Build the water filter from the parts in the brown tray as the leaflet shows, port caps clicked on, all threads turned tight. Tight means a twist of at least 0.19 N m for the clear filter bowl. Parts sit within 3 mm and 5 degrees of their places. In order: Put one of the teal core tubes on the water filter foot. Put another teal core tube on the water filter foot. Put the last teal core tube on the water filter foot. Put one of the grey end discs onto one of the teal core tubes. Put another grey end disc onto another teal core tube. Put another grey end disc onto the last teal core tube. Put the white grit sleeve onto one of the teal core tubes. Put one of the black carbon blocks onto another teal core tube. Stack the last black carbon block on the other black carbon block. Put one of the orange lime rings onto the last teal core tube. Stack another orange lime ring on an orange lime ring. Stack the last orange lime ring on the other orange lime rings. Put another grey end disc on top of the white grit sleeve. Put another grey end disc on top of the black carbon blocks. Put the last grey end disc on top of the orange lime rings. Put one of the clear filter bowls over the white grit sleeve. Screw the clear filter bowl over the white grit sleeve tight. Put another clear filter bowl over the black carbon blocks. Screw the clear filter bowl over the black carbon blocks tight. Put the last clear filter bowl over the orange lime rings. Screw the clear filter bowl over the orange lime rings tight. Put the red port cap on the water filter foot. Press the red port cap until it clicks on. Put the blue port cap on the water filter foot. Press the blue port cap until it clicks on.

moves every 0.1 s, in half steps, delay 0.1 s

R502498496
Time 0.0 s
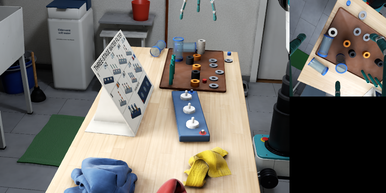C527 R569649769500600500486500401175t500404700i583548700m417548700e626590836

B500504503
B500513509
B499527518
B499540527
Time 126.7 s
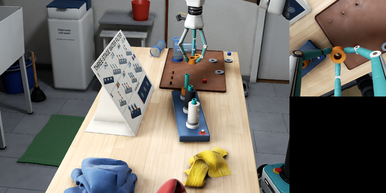C527 R552669672500600500594500534034t500477699i521512699m479512699e587607749

R475446365
R476452367
R477462375
R481486394
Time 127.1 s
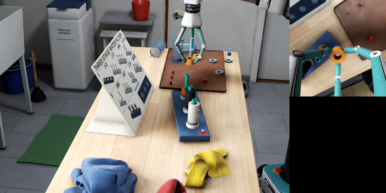C527 R546661649500600500594500534034t500477699i521512699m479512699e578602730

R485510418
R491526447
R497528472
R501520489
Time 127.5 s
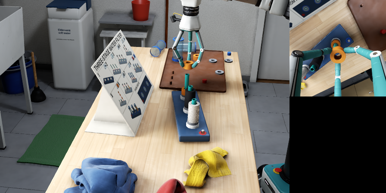C527 R543660635500600500594500534034t500477699i521512699m479512699e574601717

hold
hold
hold
hold
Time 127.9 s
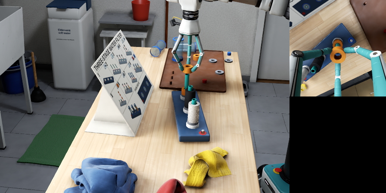C527 R543663633500600500594500534034t500477699i521512699m479512699e574603716

hold
R502502496
R502506496
R502510496
R501512498
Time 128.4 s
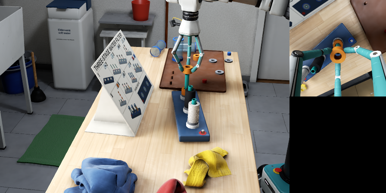C527 R543664633500600500594500534034t500477699i521512699m479512699e574603716

R503514499
R503514499
R503518499
R503522499
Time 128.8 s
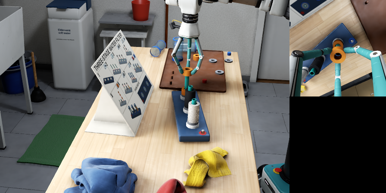C527 R543666633500600500594500534034t500477699i521512699m479512699e574604716

R503530499
R503540499
R503550499501500498500
R503556499
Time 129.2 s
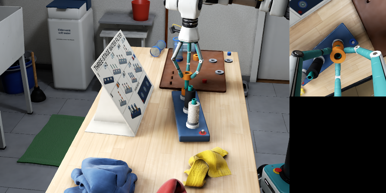C527 R543671633500600500594500534034t500477699i521512699m479512699e574606716

R503554499
R503546497
R503534497
R503520499
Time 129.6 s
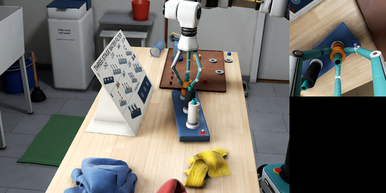C527 R543679633501600500594499534034t500477699i521512699m479512699e573611716

R503510499
hold
hold
hold
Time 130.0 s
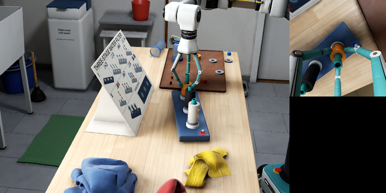C527 R543682633501600500594499534034t500477699i521512699m479512699e573612717

Rt500505499i493496498m507496498
R501496498t500502500i498499500m502499500
Rt500499500i501500500m499500500
R501492498t500499500i501501500m499501500
R503482497t500498500i501501500m498501500
R503466497t500498500i502501500m498501500
R503442497t500494500i505502500m495502500e503466499
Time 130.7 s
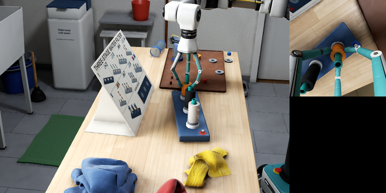C527 R542681633501600500594499534039t500475700i522513700m477514700e573612717

R504418502t500493500i505503500m495503500e504460502
R507398519i504502500e508450515
R511394543
R518420581500498500500
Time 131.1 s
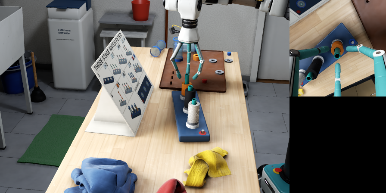C527 R543671634501600500594499534051t500468700i528516700m472516700e574606717

R525458613
R529494637500496500500
R531514647500496500500
R532522649500494500500
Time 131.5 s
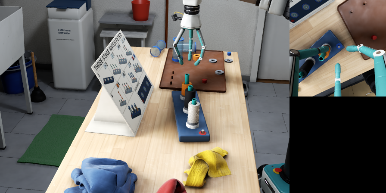C527 R546662651500600500594500535052t500467700i528516700m472517700e578603730

R535526648
R533526648503494499500
R535528648503494499500e585524621
R533526648503494499500e595520619
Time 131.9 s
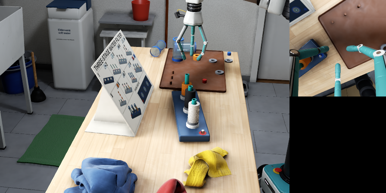C527 R551666674500600499593500538052t500467700i528516700m472517700e589607751

R532526649501494498500
R532526649
R532528649500494500500
R532528649
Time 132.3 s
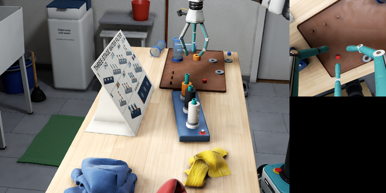C527 R557671697500600500591500541052t500467700i528516700m472517700e604610768

R533526648502494501500
R533526648503494499500
R533526648503494499500
R532526649
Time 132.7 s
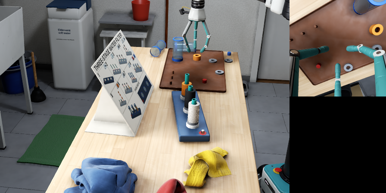C527 R562676720500600500590500543052t500467700i528516700m472517700e622615781

R533528648500494500500
R531534642
R529542632
R525552604
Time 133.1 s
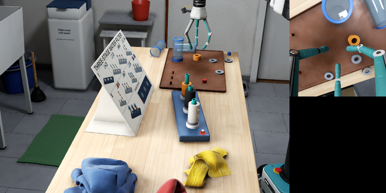C527 R566680740500600499589500546052t500467700i528516700m472517700e640617788

R518556575502498501500
R511552543
R506542520
R504526506
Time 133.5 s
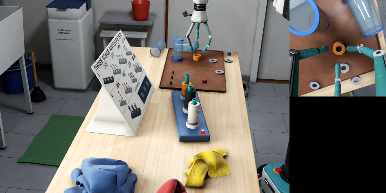C527 R569688754500600500588500547052t500467700i528516700m472517700e651618791

hold
hold
hold
hold
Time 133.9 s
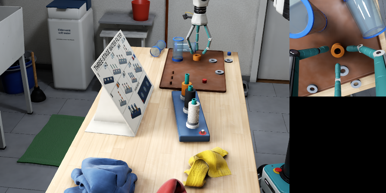C527 R570692756500600500588500547052t500467700i528516700m472517700e651618791

R503506499
R500516500
R500530500
R500536500
R501534498
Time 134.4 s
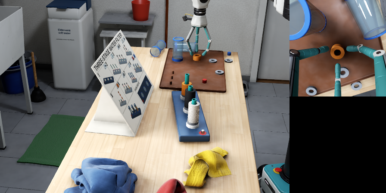C527 R569695756500600500588500547052t500467700i528516700m472517700e651618791

R503524499
R503514499
R503506499
hold
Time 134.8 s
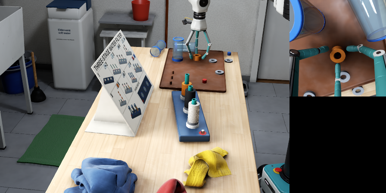C527 R569699756500600500588500547052t500467700i528516700m472517700e651618791

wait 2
Rt500503500i497499500m503498500
Rt500505500i495497500m505497500
Rt500505500
Rt500505500i495497500m505497500
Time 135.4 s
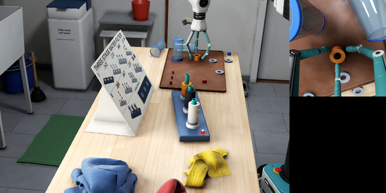C527 R569699756500600500588500547047t500470700i526515700m474515700e651618791

Rt500505500i495497500m504497500
Rt500505500i495497500m505497500
Rt500502499i498499499m502499499
Rt500505498i493496497m508496497
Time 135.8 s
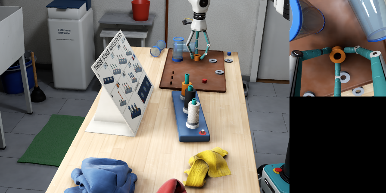C527 R569699756500600500588500547037t500475700i521512700m478513700e651618791

R503494499t500507498i491494497m510494497
R503482499
R503464497i491495498
R502440496
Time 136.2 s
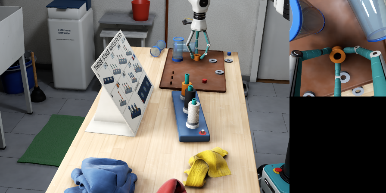C527 R569699756500600500588500547035t500476699i521512699m480512699e651618791

R501416494m508495497
R498398477
R494390451
R487402414
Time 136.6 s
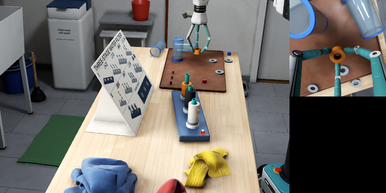C527 R569689755500600500588500547035t500476699i520512699m479512699e651618791

R481424385
R476444366
R475458354e392484463
R474464351e390476456
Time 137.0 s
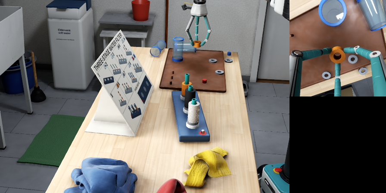C527 R566676741500600500588500547035t500476699i520512699m479512699e640617788

R475468350
R475468350
R475468350
R475468350
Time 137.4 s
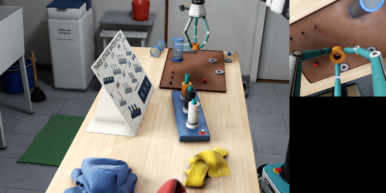C527 R561671718500600500588500547035t500476699i520512699m479512699e622613781

R477468350
R477468350e399476409
R475468350e404474403
R475468350e409474396
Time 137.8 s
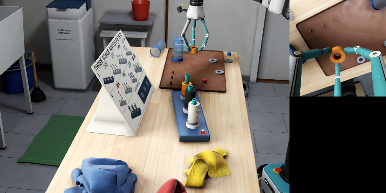C527 R557667698500600500588499547035t500476699i520512699m479512699e604610768

R475470350e413474387
R475470350
R475468350
R475468350
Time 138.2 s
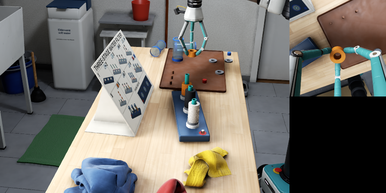C527 R551662673501600500588499547035t500476699i520512699m479512699e589605751

R477470350
R477476355i492494497m509496498
R478486362
R483506384
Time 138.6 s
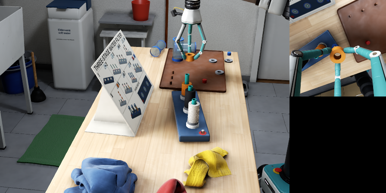C527 R546658650501600501588499547035t500476699i520512699m479512699e579602730

R486524412
R492534446
R497534472
R501522487
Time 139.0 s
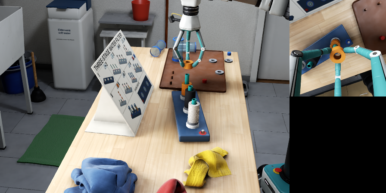C527 R543660635501600501588499547035t500476699i521511699m480512699e574602716

hold
hold
R503500499
hold
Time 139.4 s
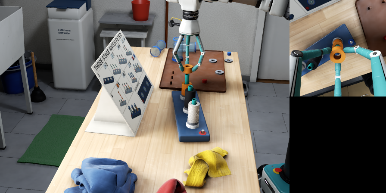C527 R543663633500600500588500547035t500476699i521511699m480512699e574603716

hold
R503502499i491496497
R503508499
R503512499
R501514498
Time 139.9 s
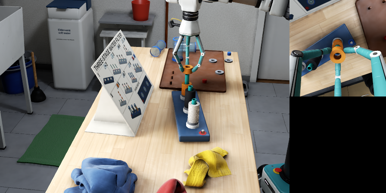C527 R543664634500600500588500547035t500476699i520512699m479512699e574604716

R501514498
R501514498
R503516499
R503520499
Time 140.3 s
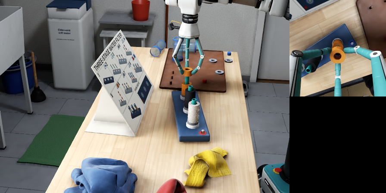C527 R543667634500600500588500547035t500476699i520512699m479512699e574605716

R503528499
R503536499
R503538499
R503536497e500512504
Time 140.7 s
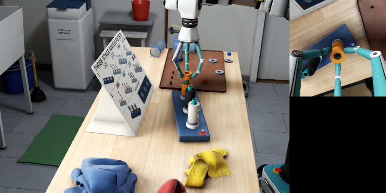C527 R543671634500600500588500547035t500476699i520512699m479512699e573607716

R503526497e500510504
R503518499
hold
hold
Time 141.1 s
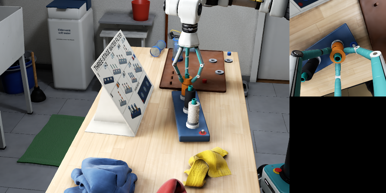C527 R543675634500600500588500547035t500476699i520512699m479512699e573609717

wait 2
Rt500503499i496497499m504497499
Rt500500499i500500501m500500501
R503496497t500499500i501501500m499501500
R503494497t500499501i501501500m499501500
R503482497t500498500i502501499m498501499
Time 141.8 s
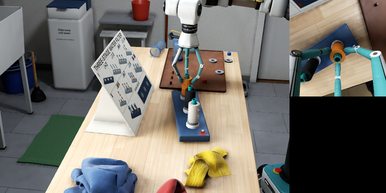C527 R543676634500600500588500547038t500475699i522513700m478513700e573609717

R503468499t500497500i502501500m498501500
R503444499t500493500i506503500m494503500
R505424504
R517422534
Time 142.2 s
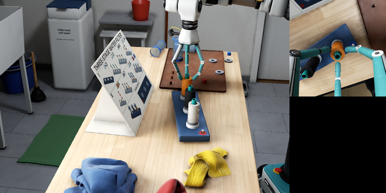C527 R543671634500600500588500547048t500469699i526515699m474515700e573607717

R531434572500502500500
R542464605500504500500
R549490627500506500500
R552512634500506500500
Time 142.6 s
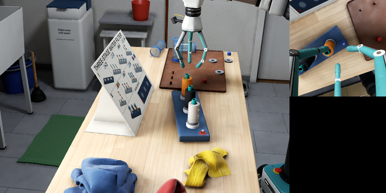C527 R546662642500600500589500546052t500467700i528516699m472517700e576603725

R554522635500508500500
R556526636501508498500e569518631
R557526634501508498500e577520628
R557526634501508498500
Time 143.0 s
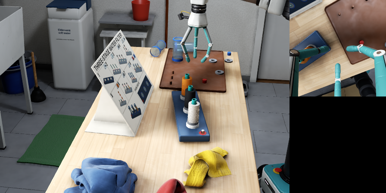C527 R555665665499600499591501542052t500467700i528516699m472517700e585606745

R555528634501508498500
R554528635503508499500
R554528635503508499500
R556526636502508501500
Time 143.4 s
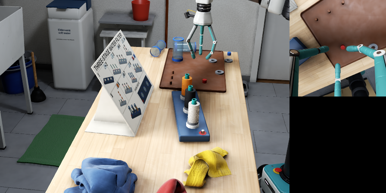C527 R563669683500600499592501539052t500467700i528516699m472517700e599610764

R556526636500508500500
R556528636500508500500
R554528635501508498500
R554526635503508499500
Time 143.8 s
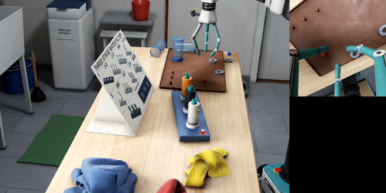C527 R572675707499600499594501534052t500467700i528516699m472517700e619614779

R554526635503508499500
R554526635503508499500
R555528634500508500500
R553536628500506500500
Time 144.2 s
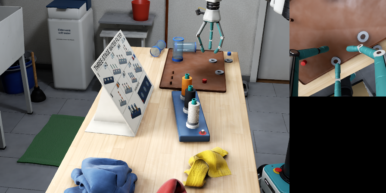C527 R580679725500600500595501531052t500467700i528516699m472517700e641617789

R549544618500506500500e634514520
R538552593e601516510
R527556565e573512505
R516552536
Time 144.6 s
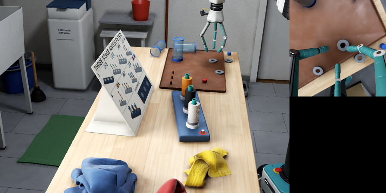C527 R588686745500600499596501527052t500467700i528516699m472517700e662619792

R509542518
R506526505
hold
hold
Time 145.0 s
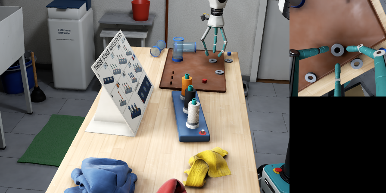C527 R589692749500600499596500527052t500467700i528516699m472517700e667619792

hold
hold
R502508496
R500518496503500499500
R500532496
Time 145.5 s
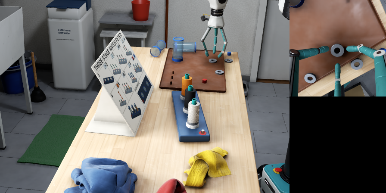C527 R589693749500600499596500527052t500467700i528516699m472517700e668619792

R500538496
R501536498
R503528499
R503516499
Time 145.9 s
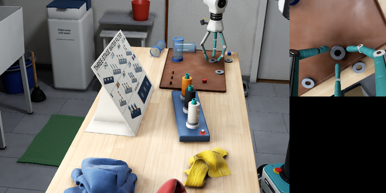C527 R589699749500600501596499527052t500467700i528516699m472517700e666619792

hold
hold
hold
Rt500505500i496498500m504497500
hold
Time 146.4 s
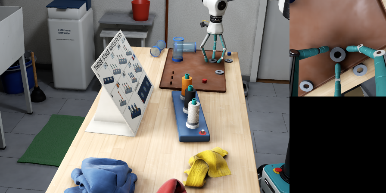C527 R589701749500600500596500527052t500467700i528516699m472517699e666619792

Rt500505500i496498500
Rt500505500i496498500m504498500
Rt500505500i496498500m504498500
Rt500505500i496498500m504498500
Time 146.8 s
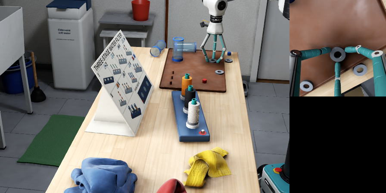C527 R589701749500600500596500527043t500473699i524514699m475514699e666619792

Rt500501500i499499500m501499500
Rt500505498i494496498m506496498
Rt500507498i491494497m510494497
hold
R501490498m509495498
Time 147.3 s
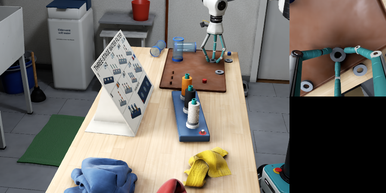C527 R589701749500600500596500527037t500476699i521513699m478513699e666619792

R502476496
R500456487
R495440467
R487434437
